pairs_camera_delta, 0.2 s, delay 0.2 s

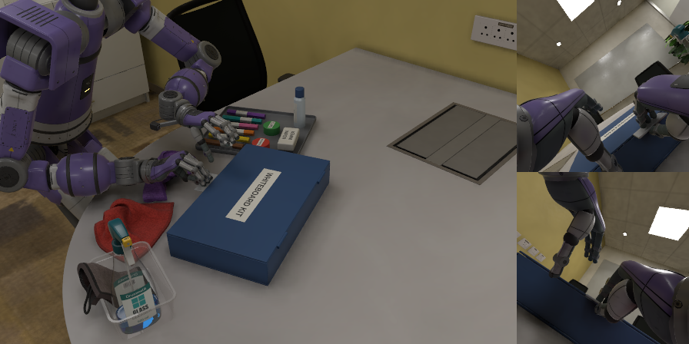R -135 18 1359, 86 51 1, 40 -68 -62, 3, tips 15 35 124, 20 52 125, 4 53 124, -12 51 120. L -104 -58 1395, 55 83 -6, -46 36 81, 96, tips 15 12 123, 21 -104 125, 4 -106 125, -12 -107 122. Base. Camera 847, -4 -83 -56

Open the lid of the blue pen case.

R: position x=+1 y=+2 z=+1 rotation rx=+1.1 ry=-2.1 rz=-0.2 grip=+4 thumb thumb_x=+1 thumb_y=-2 thumb_z=-1 index index_x=+2 index_y=+3 index_z=+0 middle middle_x=+0 middle_y=+4 middle_z=+0 ring ring_x=+0 ring_y=+4 ring_z=+0 | L: position x=+4 y=+29 z=-17 rotation rx=+1.2 ry=+3.9 rz=+3.5 grip=-1 thumb thumb_x=+0 thumb_y=+0 thumb_z=+0 index index_x=+0 index_y=-2 index_z=-1 middle middle_x=+0 middle_y=+0 middle_z=+0 ring ring_x=+0 ring_y=+0 ring_z=+0 | base forward=+0 left=+0 turn_left=+0.0
